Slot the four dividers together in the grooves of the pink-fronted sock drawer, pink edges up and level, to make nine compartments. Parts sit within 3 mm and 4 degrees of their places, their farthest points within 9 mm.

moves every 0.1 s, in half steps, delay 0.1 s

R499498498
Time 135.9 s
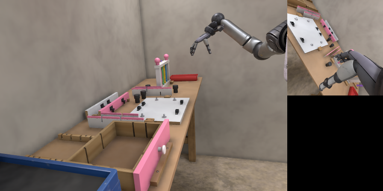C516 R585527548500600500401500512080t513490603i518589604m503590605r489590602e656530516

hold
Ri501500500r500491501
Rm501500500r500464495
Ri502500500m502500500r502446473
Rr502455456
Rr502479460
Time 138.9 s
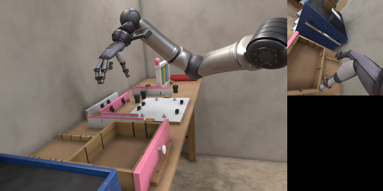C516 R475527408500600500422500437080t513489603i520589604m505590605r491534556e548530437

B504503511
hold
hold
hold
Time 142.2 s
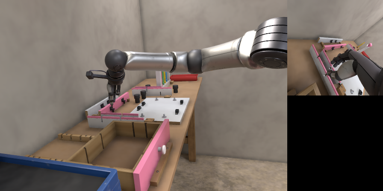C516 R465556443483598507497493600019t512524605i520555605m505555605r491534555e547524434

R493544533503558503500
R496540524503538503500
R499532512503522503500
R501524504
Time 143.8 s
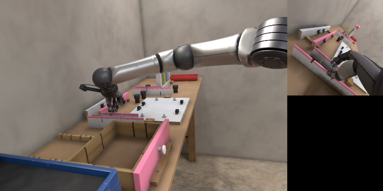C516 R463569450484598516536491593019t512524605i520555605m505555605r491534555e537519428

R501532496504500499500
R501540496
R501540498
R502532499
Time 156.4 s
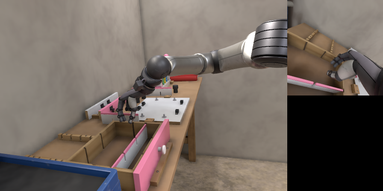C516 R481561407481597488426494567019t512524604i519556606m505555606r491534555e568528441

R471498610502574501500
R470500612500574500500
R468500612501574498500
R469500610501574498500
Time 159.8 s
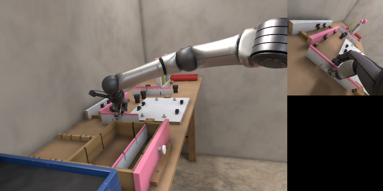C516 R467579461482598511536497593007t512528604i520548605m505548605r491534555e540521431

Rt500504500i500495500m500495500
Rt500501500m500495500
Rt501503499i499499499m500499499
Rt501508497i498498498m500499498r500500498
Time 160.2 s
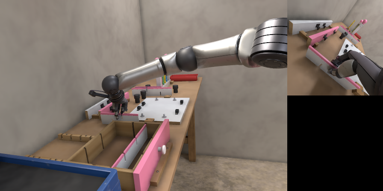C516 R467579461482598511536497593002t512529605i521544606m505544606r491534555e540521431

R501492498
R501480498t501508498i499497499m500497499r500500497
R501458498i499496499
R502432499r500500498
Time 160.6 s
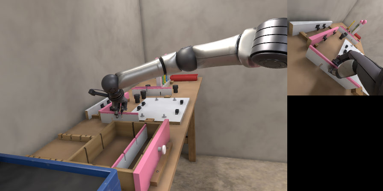C516 R466577461482598511537497593001t513532604i520546605m506546605r491534553e541521431

R502412499m499496498r500500498
R502402499
R502412499
R502434499r500501498
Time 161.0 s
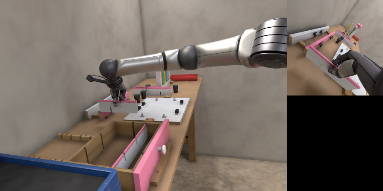C516 R467562461482598511536497593001t512531605i520545605m505545605r491534551e542520432

R501460498500500500500
hold
hold
hold
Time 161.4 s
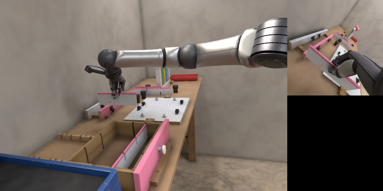C516 R467556461482598510536497593001t512531605i520545605m505545605r491535549e542519432

R502498492500494500500
R502498484500484500500e515516506
R504498470500470500500
R505498458500456500500t500507498i500496499
R506498446500442500500
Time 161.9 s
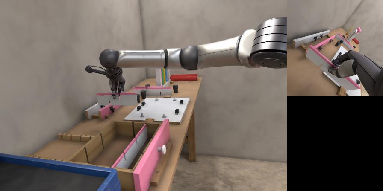C516 R467556459481598509528497596001t512531605i520545605m505545605r491535549e545521433

R506498439500432500500
R507498434500428500500
R507498434500428500500
R507498434500428500500
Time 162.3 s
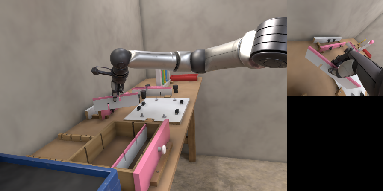C516 R467556448479598501490497599001t512531605i520545606m505545605r491535549e554525437

R505496433500426500500
R505498433499426502500
R505498433499426502500
R505498433500428500500
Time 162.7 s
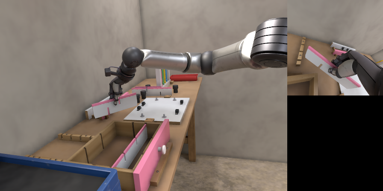C516 R468555436481598492447497585001t512531605i520545606m505545605r491535549e562528440

R505498433500428500500
R504498433500428500500e516510502
R504498433499426502500e510510501
R504498433500426500500e502508499
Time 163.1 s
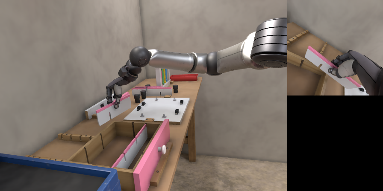C516 R469556424486598484415496553001t512531605i520545606m505545605r491535549e567529441

R504498433500426500500
R504498431500426500500
R504498431500426500500
R504498431500428500500
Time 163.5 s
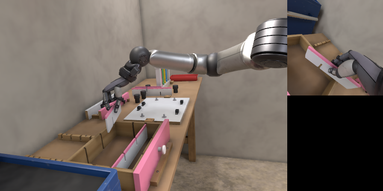C516 R470555412494598479401496510001t512531605i520545606m505545605r491535549e567530440

R504498431499428502500e465500491
R504498433499426502500e458502487
R504498431500426500500
R504498431500426500500
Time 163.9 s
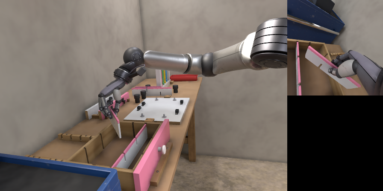C516 R471555400503598479406496466001t512531605i520545606m505545605r491535549e561529439

R504498431500426500500
R504498431500426500500
R504500431500428500500
R505504435499434502500
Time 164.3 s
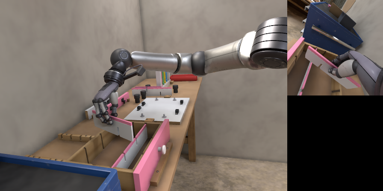C516 R472555388513598482431496427001t512531605i520545606m505545605r491535549e550526436

R505508443499442502500
R504514462500458500500
R502520478500476500500
R503520490500490500500
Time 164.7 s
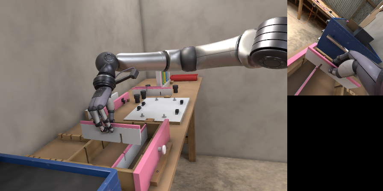C516 R473557378518598488462496408001t512531605i520545606m505545605r491535549e541521431

R503514497
R502508499
hold
hold
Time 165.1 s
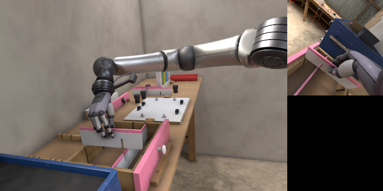C516 R473560377519598489466496406001t512531605i520545606m505545605r491535549e539520430

hold
hold
R501500498500502500500
R501502496499504498500
R503502497499506498500
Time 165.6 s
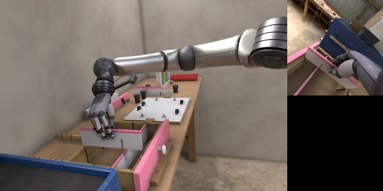C516 R473560377519598488466495406001t512531605i520545606m505545605r491535549e540520430

R502502499501506498500
R502504499
R501506498500502500500
R501508498
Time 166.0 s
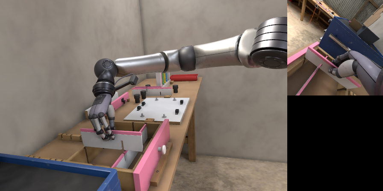C516 R473561377519597488463496407001t512531605i520545606m505545605r491535549e540520430

R501510498
R501510498
R502510499
R502510499
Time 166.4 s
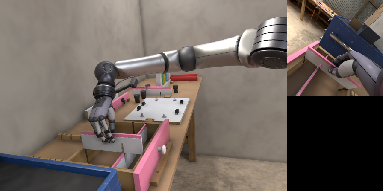C516 R473563377519597487462495407001t512531605i520545606m505545605r491535549e540521430

R502510499
R501508498
hold
hold
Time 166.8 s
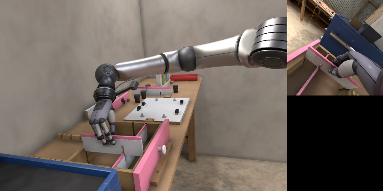C516 R473565377519597487462495407001t512531605i520545606m505545605r491535549e540521430

Rm500497499
hold
Rt501505498i499497499m500498499
Rt500502500i500499500m500499500
Rt500499500i500501500m500501500
Rt500498500i500502500m500502500
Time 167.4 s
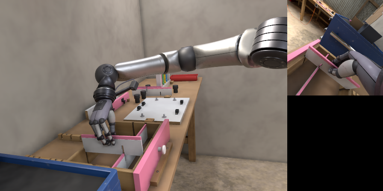C516 R473565377519597487462495407002t512530605i521545606m505546605r491535549e540521430

Rt500497500i500504500m500504500
Rt500496500i500505500m500505500
Rt501494500i500509500m500508500r500499503
Rt501496500r500499504
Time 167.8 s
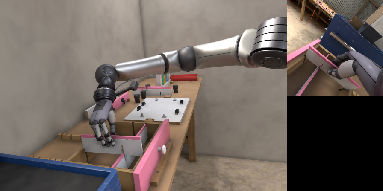C516 R473565377519597487463495407010t511527605i520549606m505550605r491535549e540521430

Rr500499505
Rr500500504
hold
hold
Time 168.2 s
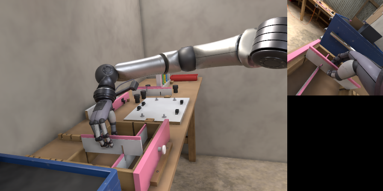C516 R473565377519597487462495407019t512524605i520555606m505555605r491534555e540521430

R502496499
R504488499501500502500
R507478498503500505500
R518460496508498510500
R528450495515498514500
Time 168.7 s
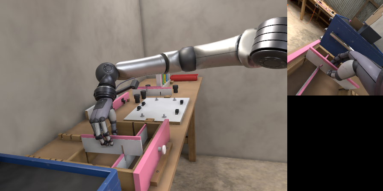C516 R473564377518598488463496407019t512524605i520555606m505555605r491534555e541521431

R542460499518496519500
R547478502519496522500
R542492505515496521500
R530496504510498515500
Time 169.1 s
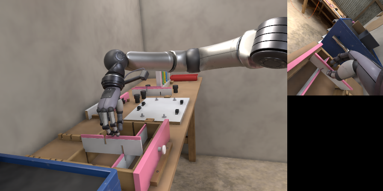C516 R479557377508600498465501406019t512524605i520555606m505555605r491534555e547524434

R516498502506498508500e514516504
Re506508502
hold
hold
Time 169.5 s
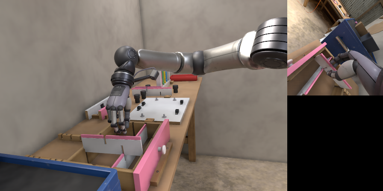C516 R483557378501600503466503406019t512524605i520555606m505555605r491534555e551526436

hold
R501502498
R501506496
R501510496
R501512498
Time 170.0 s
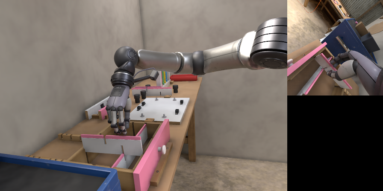C516 R483557378501600503466503406019t512524605i520555606m505555605r491534555e551526436

R501514498
R500514500
R500516500501500498500i499500500
R500516500
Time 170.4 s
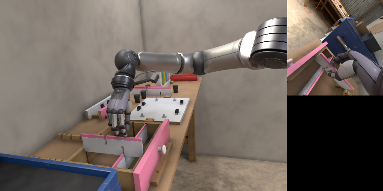C516 R483559378501600503466503406018t512524605i520555605m505555605r491534555e551526436

R501516498
R501516498i500502500
R501516498
R501516498m501500500
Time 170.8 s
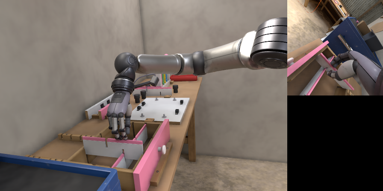C516 R483562378501600503466503406018t512524605i519554605m505555605r491534555e551526436

R501516498
R501516498i501502501
R500516500m500501501
R500516500i501502501
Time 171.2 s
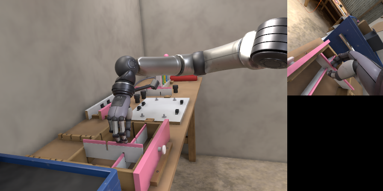C516 R483564378501600503466503406018t512524605i520555605m506555605r491534555e551527436

R500516500
R501516498
R501518498
R501518498
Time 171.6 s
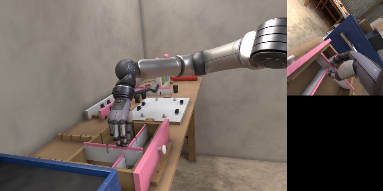C516 R482567378501600503466503406019t512524605i520555605m506555605r491534555e551527436

R502516499
R502516501m500501500
R501516498i500501500
R500516500
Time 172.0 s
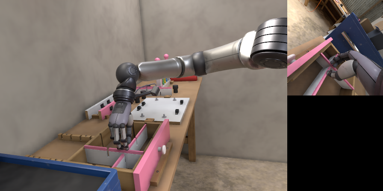C516 R483569378501600503466503406019t512524605i520555606m506555605r491534555e552527436

R501516498
R500516500
R501516498m499501500
R502518501
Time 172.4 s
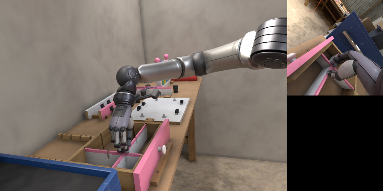C516 R482571378501600502466503406019t512524605i520555605m506555605r491534555e552527436

R502520501i500501501
hold
R500500500502500499500i500502501
Rm501501501
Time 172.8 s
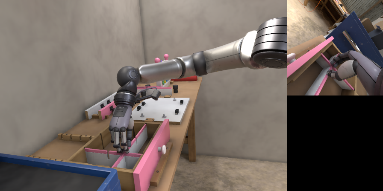C516 R483571378500600502466502406019t512523605i520554605m505555605r491534555e552527436

hold
Ri500502501m501500501
Rm500499500
hold
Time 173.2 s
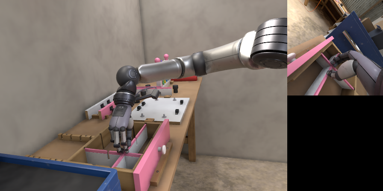C516 R482571378501600502466503406019t512523605i520555606m505556606r491534555e552527436

R502496501
R502484501
R502460501i500502500
R501432498i500499499
R501422498
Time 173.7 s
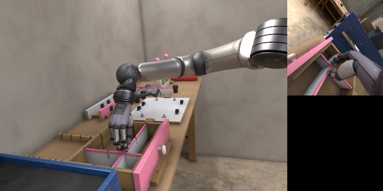C516 R483568378501600503466503406019t512524605i520557606m505555605r491534555e552527436

R501434498
R501456498
hold
hold
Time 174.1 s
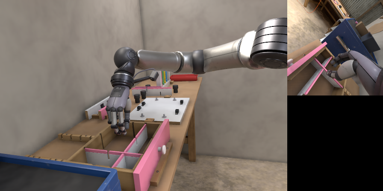C516 R483557378501600503466503406019t512524605i520555605m505555605r491534555e551525436

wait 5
R501500498
hold
hold
B499497498
B497489490
